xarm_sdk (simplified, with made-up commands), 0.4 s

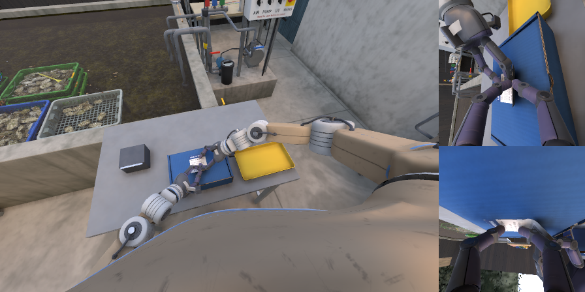R 395 -16 99, 15 71 -69, -98 18 -3, 22, tips 0 -20 146, 0 19 145. L 337 3 116, 59 -58 -56, -68 1 -73, 0, tips 0 7 146, 0 -7 146. Base. Camera 80 -18 720, 51 -14 -85, -26 -97 0
right.set_servo_cartesian([394.7, -16.0, 98.9, -177.6, 46.5, -98.9])
right.set_gripper_position(151)
right.move_thumb(0.0, -20.2, 145.9)
right.move_index(0.0, 18.7, 145.0)
left.set_servo_cartesian([337.4, 3.5, 116.0, -127.3, -23.0, -118.0])
left.set_gripper_position(0)
left.move_thumb(0.0, 7.2, 146.2)
left.move_index(0.0, -6.9, 146.4)
base.move(0.0, 0.0, 0.0)

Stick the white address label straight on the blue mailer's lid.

right.set_servo_cartesian([394.5, -17.8, 92.1, -177.5, 45.8, -99.1])
right.set_gripper_position(174)
right.move_thumb(0.0, -20.3, 146.1)
right.move_index(0.0, 21.3, 148.0)
left.set_servo_cartesian([335.7, 1.8, 129.4, -127.0, -23.1, -118.4])
left.set_gripper_position(95)
left.move_thumb(0.0, 16.0, 145.4)
left.move_index(0.0, -13.4, 146.3)
base.move(0.2, 0.0, 0.0)
